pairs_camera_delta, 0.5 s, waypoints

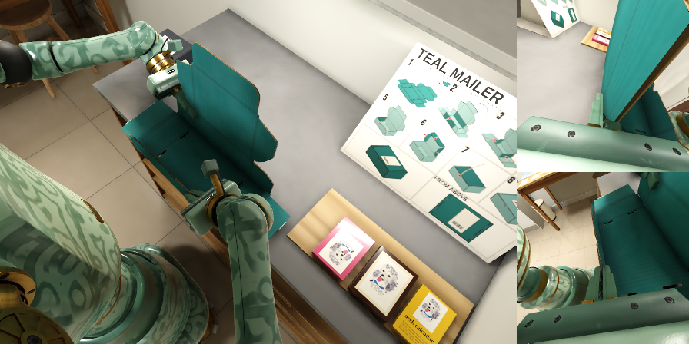R -144 54 658, -60 -12 79, 70 -57 44, 3. L -156 -149 747, 59 81 7, -70 55 -46, 3. Base. Camera 675, 4 -48 -88

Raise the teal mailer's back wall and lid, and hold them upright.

R: position x=+27 y=-11 z=+33 rotation rx=-10.0 ry=-7.3 rz=+7.7 grip=+31 | L: position x=+5 y=+12 z=+26 rotation rx=+4.7 ry=+5.3 rz=+0.6 grip=-3 | base forward=+0 left=+0 turn_left=+0.0
